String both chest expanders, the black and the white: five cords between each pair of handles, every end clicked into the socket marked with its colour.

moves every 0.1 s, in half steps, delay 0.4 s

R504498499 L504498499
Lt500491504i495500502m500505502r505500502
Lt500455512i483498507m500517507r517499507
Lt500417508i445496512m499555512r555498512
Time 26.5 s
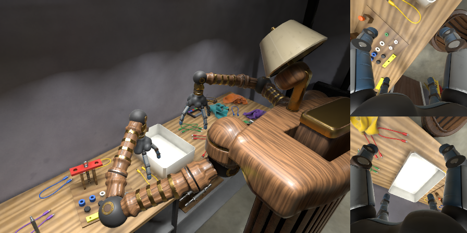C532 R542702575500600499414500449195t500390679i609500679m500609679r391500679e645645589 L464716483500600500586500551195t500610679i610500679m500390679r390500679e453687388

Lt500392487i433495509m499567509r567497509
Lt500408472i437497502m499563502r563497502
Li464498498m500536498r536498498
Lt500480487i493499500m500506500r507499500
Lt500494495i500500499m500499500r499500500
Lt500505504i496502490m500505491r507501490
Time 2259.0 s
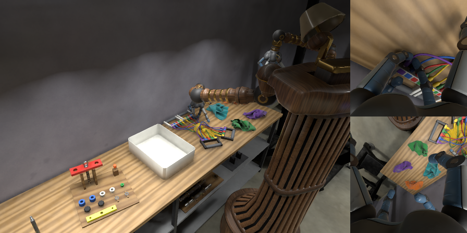C532 R687660680500600500430500572163t500352655i580500679m500535632r420500679e787612686 L562782706497600495569499428163t500648655i511514678m500466632r489513678e548679612

L500498498i482498489r518497489
Li481499489
hold
Li505500500r496500500
Li508500501r493500500
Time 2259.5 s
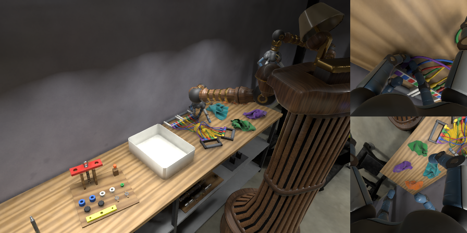C532 R686660680500600500431500572163t500352655i580500679m500535632r420500679e787612686 L564781704496600496570500428163t500648655i511504679m500466632r489503679e545678610

Lr492500501
L502500498i508499501r493499501
Li502500500r496499502
Li498500499r499498502
Lr507498499
Lr508498499
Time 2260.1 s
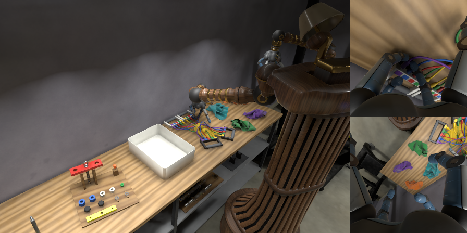C532 R686660680500600500431500572163t500352655i580500679m500535632r420500679e788612686 L563781704496600496569500428163t500648655i517504679m500466632r485503678e545678610

Lr508499499
Lr507499499
Lr505500498
Lr501500498
Li498500501r494500500
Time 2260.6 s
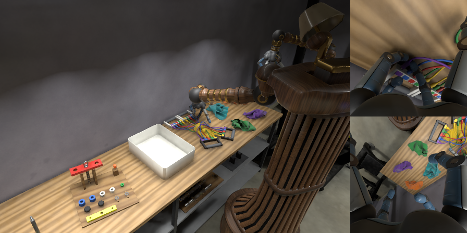C532 R686660680500600500431500572163t500352655i580500679m500535632r420500679e788612686 L563781704495600496569500428163t500648655i517504678m500466632r486502679e545678609

Lr492500501
Li497500500r492500501
L502498498500498500500r492500501
L503498495i500500499r495500501
L505498493r499500502
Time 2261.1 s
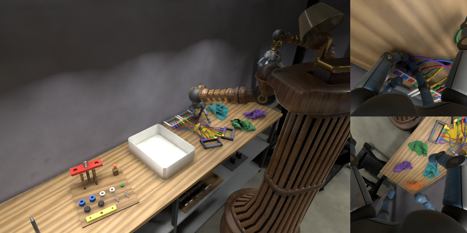C532 R686660680500600500431500572163t500352655i580500679m500535632r420500679e788612686 L563782704495600496569500428163t500648655i517504679m500466632r489503678e545678609

L507498491i502500500r508499499
Lr508500499
L502498498i502498500r504499499
Lr502499500
Lr500498500
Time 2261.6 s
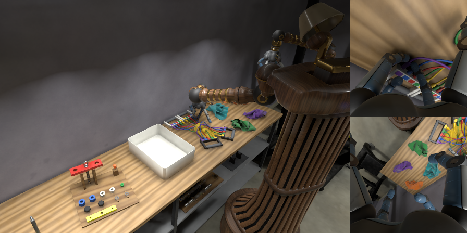C532 R686660680500600500431500572163t500352655i580500679m500535632r420500679e788612686 L564781704496600496570500429163t500648655i514504678m500466632r481503679e545678609

Lr499498500
Lr498498500
Lr497499500
Lr499501500
Lr500501500
Li500499500
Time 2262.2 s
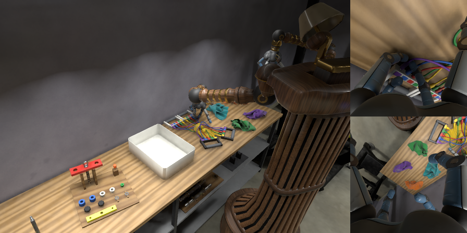C532 R686660680500600500431500572163t500352655i580500679m500535632r420500679e788612686 L564781703496600496570500429163t500648655i517502678m500466632r486501679e545678609

L503498495i500498500r500499500
L505498493502500500500
L505498493
hold
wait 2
Li492500499r509500497
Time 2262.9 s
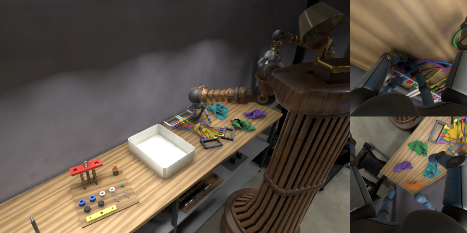C532 R686660680500600500431500572163t500352655i580500679m500535632r420500679e788612686 L565781702496600497570501429163t500648655i517500678m500466632r485500679e545679608

hold
Li491500498
Li492500497r508500497
Lr512500494
Lr513500493
Lr515500491
Lr516500490
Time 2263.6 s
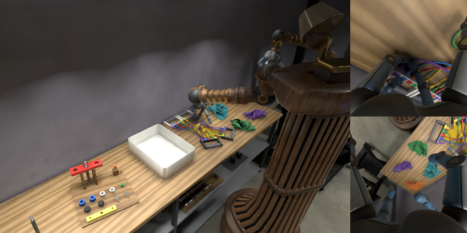C532 R686660680500600500431500572163t500352655i580500679m500535632r420500679e788612686 L565781702496600497570501429163t500648655i512500679m500466632r489500678e544679608

Lr516500490
hold
Lr516500490
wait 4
L504498499
hold
hold
hold
L498500500
L496500501
L494498503i490499495
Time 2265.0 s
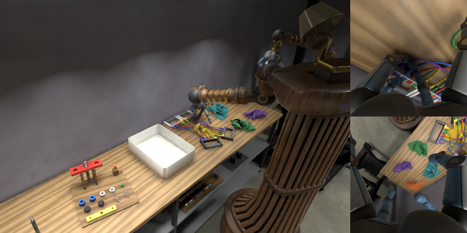C532 R686660680500600500431500572163t500352655i580500679m500535632r420500679e788612686 L565781702496600497570501429163t500648655i512500679m500466632r491500678e545679608

L493498505i484498491r516498489
Li483496490r516496489
Li483493490r516493489
L496498501500500502500i483490490r516490489
Li483488489r516489489
Li483488489r516488489
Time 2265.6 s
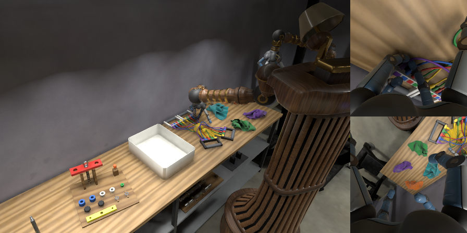C532 R686660680500600500431500572163t500352655i580500679m500535632r420500679e788612686 L564781703496600496570500429163t500648655i512503679m500466632r491503678e545679608

Li483494490r516494489
L493498505i483498490r516498490
Li483499490
Li484497490
Lr516495490
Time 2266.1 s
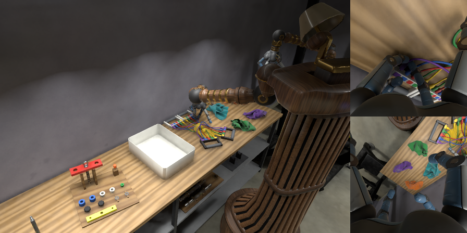C532 R686660680500600500431500572163t500352655i580500679m500535632r420500679e788612686 L565782703496600496570500429163t500648655i511499679m500466632r490499678e545679608

hold
Li485496491
hold
hold
hold
L490498503
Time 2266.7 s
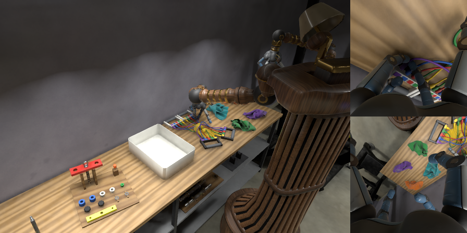C532 R686660680500600500431500572163t500352655i580500679m500535632r420500679e788612686 L564782703496600496570500429163t500648655i511502679m500466632r490502678e545679609

L485498506
L485498510
L486498514
L484498513i485492491
L481500511i486490492r515489491
Li485490491r516490490
L485498510
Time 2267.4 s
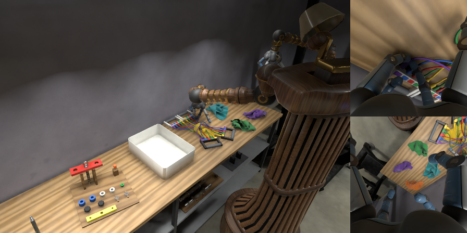C532 R686660680500600500431500572163t500352655i580500679m500535632r420500679e788612686 L564782704496600496570500429163t500648655i511506679m500466632r489505678e546679609

hold
L487498508
hold
hold
L485498508
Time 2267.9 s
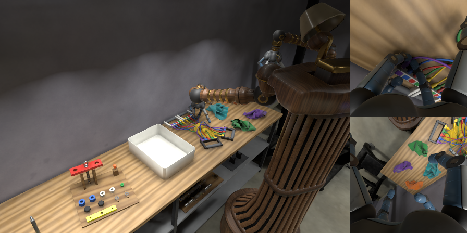C532 R687660680500600500431500572163t500352655i580500679m500535632r420500679e788612686 L563782705496600495570499428163t500648655i511509678m500466632r489509678e546679610

L481498509
L481498511
L482500515
L482500513
L479500511
hold
L483500511
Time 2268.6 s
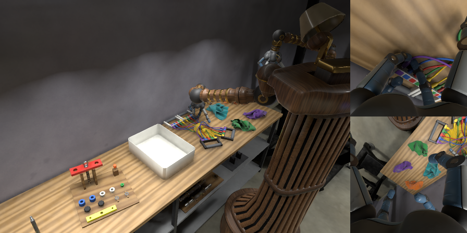C532 R687660680500600500431500572163t500352655i580500679m500535632r420500679e788612686 L562782705497600495570499428163t500648655i511510678m500466632r489510678e547679610

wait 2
L481500509
L479500509
L480500513
L482500515
L480502513
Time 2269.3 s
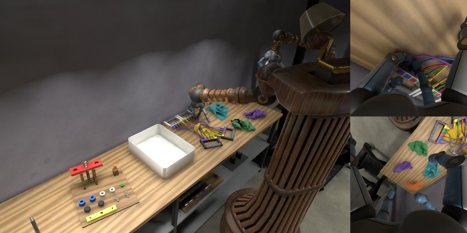C532 R687660680500600500431500572163t500352655i580500679m500535632r420500679e787612686 L562782706497600495570499428163t500648655i511512678m500466632r489512678e547679611

hold
hold
hold
hold
hold
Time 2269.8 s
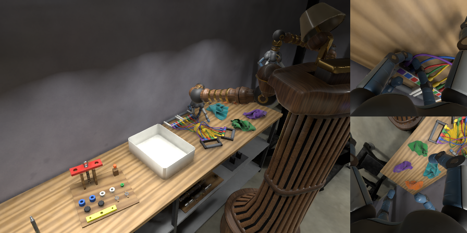C532 R687660680500600500431500572163t500352655i580500679m500535632r420500679e787612686 L561782706497600495570499428163t500648655i512513678m500466632r488514678e548679612

L492500503e501494504
L501500496e496494499
L509498491
L512498488
L509498493
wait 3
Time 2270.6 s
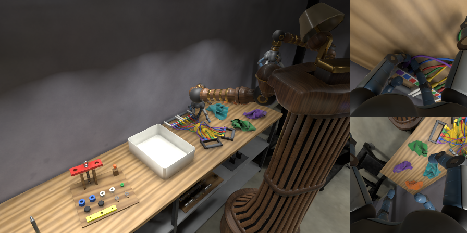C532 R686660680500600500430500572163t500352655i580500679m500535632r420500679e787612686 L563782705496600496570500429163t500648655i512505679m500466632r488506678e546679610

Li507500501r496500500
Li508500501r493500500
Lr492500501
Li506500500r493500501
Li502500500r495499502
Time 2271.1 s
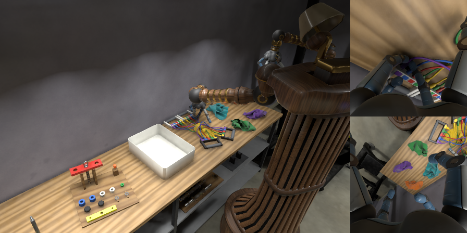C532 R686660680500600500431500572163t500352655i580500679m500535632r420500679e788612686 L564781704496600496570500429163t500648655i512500679m500466632r488501678e545679609

Li499500500r499498502
Lr506497500
Li497500500r508496499
Lr508496499
Lr508497498
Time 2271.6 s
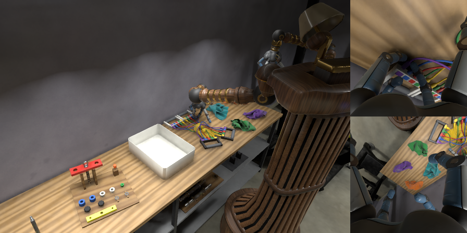C532 R686660680500600500431500572163t500352655i580500679m500535632r420500679e788612686 L564781704495600496570501429163t500648655i520500679m500466632r482502678e546679609

hold
Lr503497497
Li499500499r497498499
Lr492498501
L503498495i499500499r492498501
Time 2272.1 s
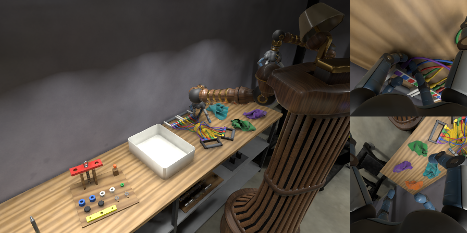C532 R686660680500600500430500572163t500352655i580500679m500535632r420500679e788612686 L564781704495600496570501429163t500648655i517500679m500466632r488501679e545679609

L505498493r491498501
L507498491i501500500r494500502
L507498491r497502502
Li501500501r505503500
L504498497r506503500
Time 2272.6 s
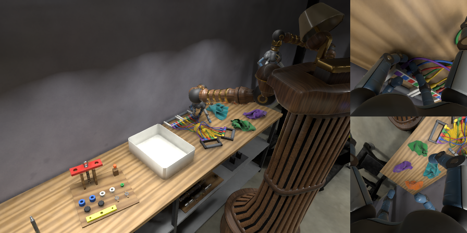C532 R686660680500600500431500572163t500352655i580500679m500535632r420500679e788612686 L564781704495600496570501429163t500648655i516500678m500466632r484500678e545679609

Lr504501500
Lr503499499
L502498498r503497498
Lr504496498
hold
